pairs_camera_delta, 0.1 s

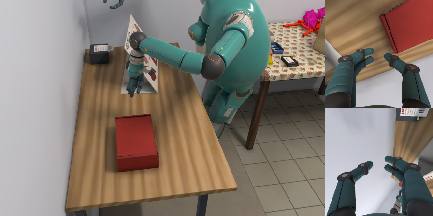R -284 -558 1596, -62 78 1, 71 55 44, 26, tips 0 -22 146, 12 21 146, -12 20 146. L -122 -70 1287, -13 80 59, -36 51 -78, 24, tips 0 21 145, 12 -20 147, -12 -20 147. Base. Camera 915, 0 -78 -62

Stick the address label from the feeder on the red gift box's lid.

R: position x=-1 y=+0 z=+0 grip=-1 thumb thumb_x=+0 thumb_y=+0 thumb_z=+0 index index_x=+0 index_y=+0 index_z=+0 middle middle_x=+0 middle_y=+0 middle_z=+0 | L: position x=+0 y=+0 z=+0 grip=+1 thumb thumb_x=+0 thumb_y=+1 thumb_z=+0 index index_x=+0 index_y=-1 index_z=+0 middle middle_x=+0 middle_y=-1 middle_z=+0 | base forward=+1 left=-24 turn_left=+0.0
